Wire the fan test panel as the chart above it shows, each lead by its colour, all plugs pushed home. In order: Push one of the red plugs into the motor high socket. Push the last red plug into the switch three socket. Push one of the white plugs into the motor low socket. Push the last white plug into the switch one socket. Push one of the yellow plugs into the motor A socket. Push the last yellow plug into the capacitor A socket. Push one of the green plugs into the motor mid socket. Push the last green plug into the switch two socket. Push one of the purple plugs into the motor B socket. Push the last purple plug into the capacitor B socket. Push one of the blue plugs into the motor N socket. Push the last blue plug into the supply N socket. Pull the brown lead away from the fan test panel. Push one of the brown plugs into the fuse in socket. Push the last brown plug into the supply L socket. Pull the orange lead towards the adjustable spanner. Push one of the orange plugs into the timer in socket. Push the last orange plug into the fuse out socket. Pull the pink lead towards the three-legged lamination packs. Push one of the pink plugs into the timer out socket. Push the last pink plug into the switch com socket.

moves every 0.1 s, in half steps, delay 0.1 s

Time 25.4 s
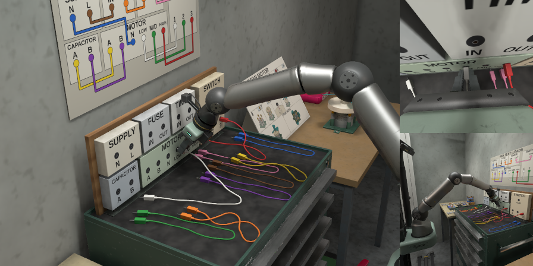C525 R481674589451581531553500585012e591603537

hold
hold
R489500505502500504500
R498500501501500502510
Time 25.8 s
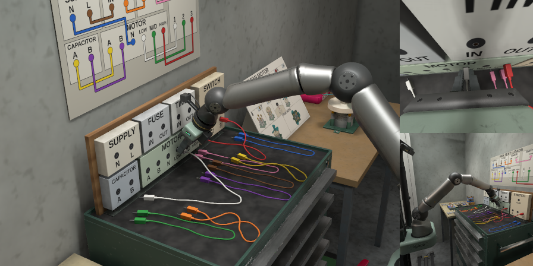C525 R481674589451581531553500585012e590604537

R500500500
hold
R501500497
R501496497
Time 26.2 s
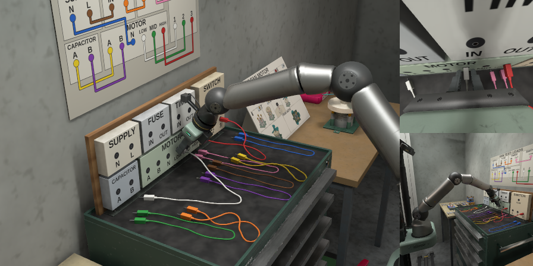C525 R481674589451581531553500585022e591603536

R507480492e513490501
R513462481500498500500
R504456456500490500500
R487462427499480498500
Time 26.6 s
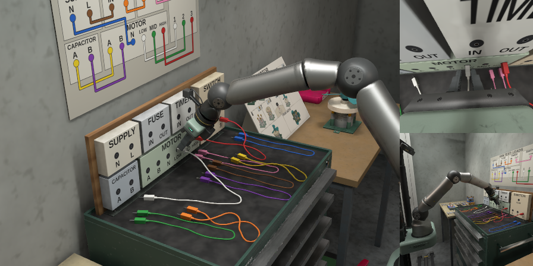C525 R483668585450581531552500585022e594600536

R472472409499474498500
R465482402499472498500
R463490407499474498500
R467492416499476498500
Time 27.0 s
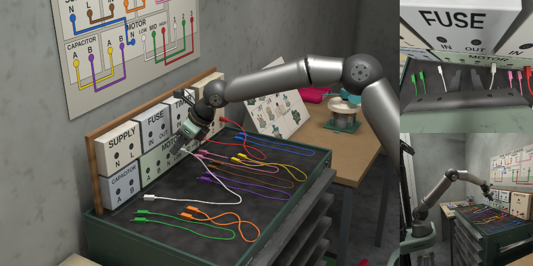C525 R477663565446582520534499594022e595597532

R474492437500480500500
R483494457498486501500
R491498475
R496500491500498500500
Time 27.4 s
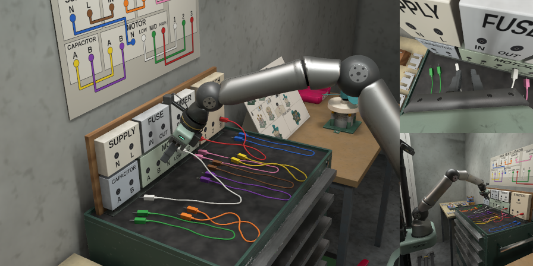C525 R472662553444582512522500598022e592597530

hold
hold
hold
hold
R491518495500498500500
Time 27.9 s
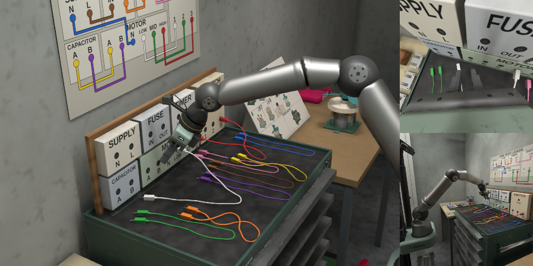C525 R471662552444582512521500598022e592597530

R484536490500494500500
R476552487500492500500e477528517
R473558484500492500500
R469562481500490500500
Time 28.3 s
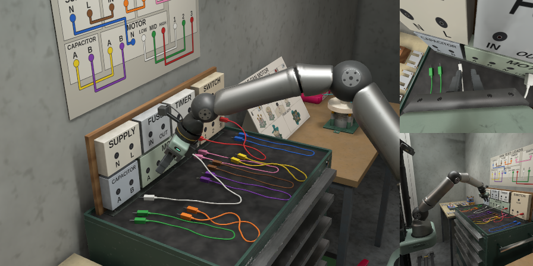C525 R467670550443582510517500599022e589601532

R472560482500490500500
R476554487500492500500
R480546489500494500500
R486538493
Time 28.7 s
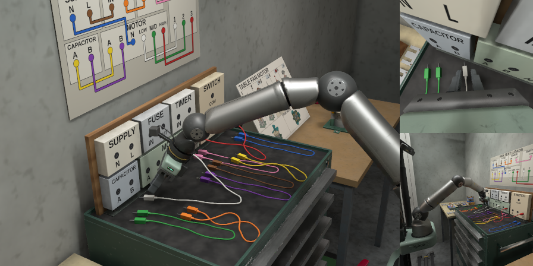C525 R461683546443582506510500599022e582608534

R490528498
R496516500
R498506501
R500502500
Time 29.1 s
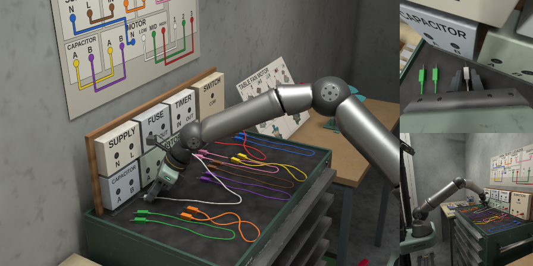C525 R459689546443582505510500600022e578612535

hold
R500500500500500500478
hold
hold
hold
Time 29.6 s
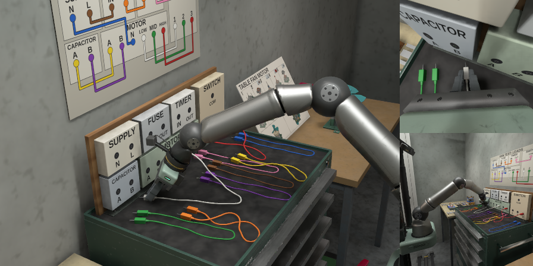C525 R459689546443582505510500600012e578612535

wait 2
R504482498
R508460499
R513432499
R516416506
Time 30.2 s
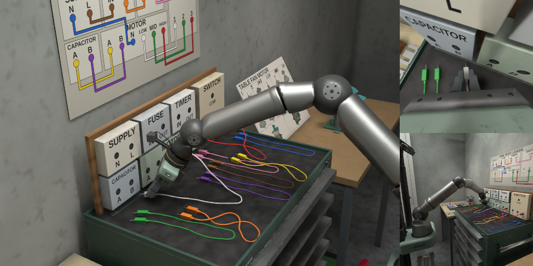C525 R460684545443582506510500600012e580610534

R532426532500506500500e540472506
R548448557500512500500
R557472577500514500500
R562490584500516500500
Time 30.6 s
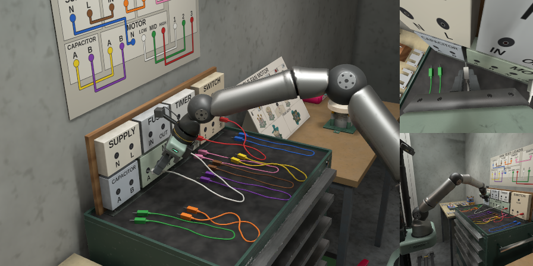C525 R467669552443582508514500599012e588603535

R570500582500516500500
R578500575500516500500
R583500568500516500500
R583500568500516500500e560480506
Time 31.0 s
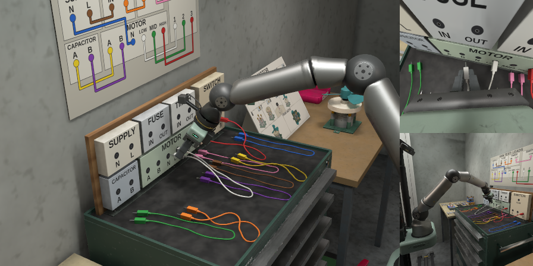C525 R483668570444582515526500596012e600598537

R570498578500516500500
R554498590500516500500
R550500592500516500500
R553500588500514500500
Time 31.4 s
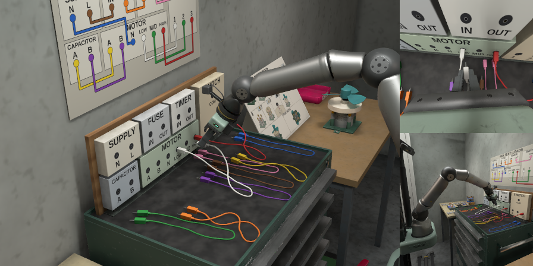C525 R499667587447582522538500592012e610596539

R550498592501514502500
R543502595501516502500
R531512587502514499500
R516524574502512499500e493534534
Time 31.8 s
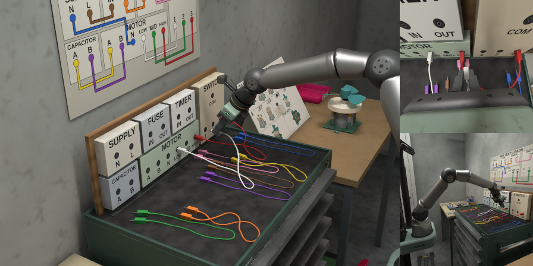C525 R510667608449581528548500587012e614599544

R495530548e487534530
R485528524
R486516508
R495504502
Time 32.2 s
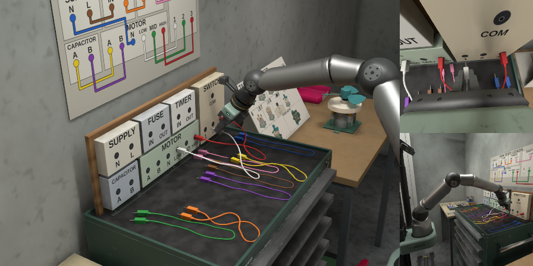C525 R510673619451581531553500585012e612606551

hold
hold
R493500503
R484500509498502501500
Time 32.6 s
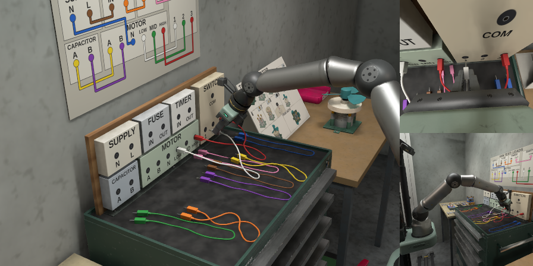C525 R509674620451581531553499585012e611607551

R482502513
R483500512500500500500
R481500511
R478500514503500503500
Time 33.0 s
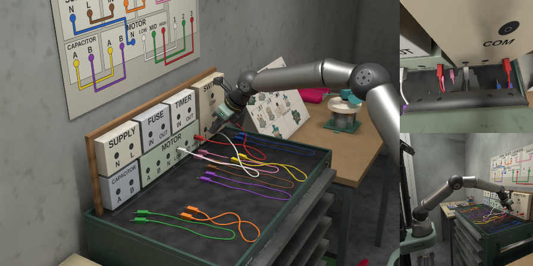C525 R506674622451582531553500585012e608610552

R476500515
R472500517502500505500
R478500514
R478500514505500506500
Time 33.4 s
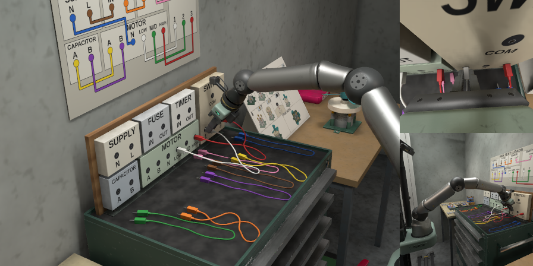C525 R504674623451582530553500585012e604613554

hold
hold
R490500507504500505500
R499502503501500502510
R500502500501500502500
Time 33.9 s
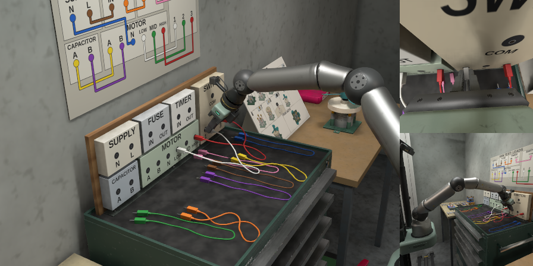C525 R504674623451582531553500585012e605612553

R500502500
hold
R502496499
R509484496
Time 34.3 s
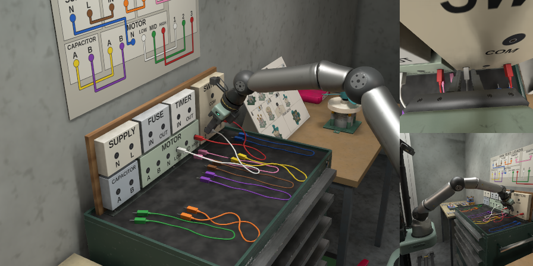C525 R504674623451581531553500585022e605612553

R517470488
R533460476500502500500
R549458463500504500500
R564468452500508500500
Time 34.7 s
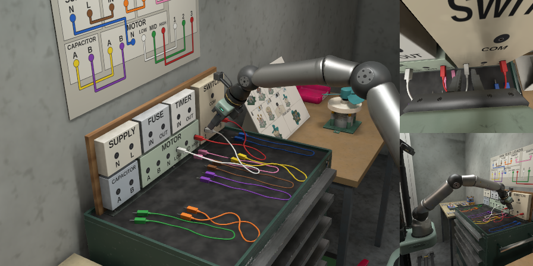C525 R508669621451581531554500584022e609606550

R569484445499510498500
R572490441499510498500
R572490441499510498500e550446436
R564492447497508499500
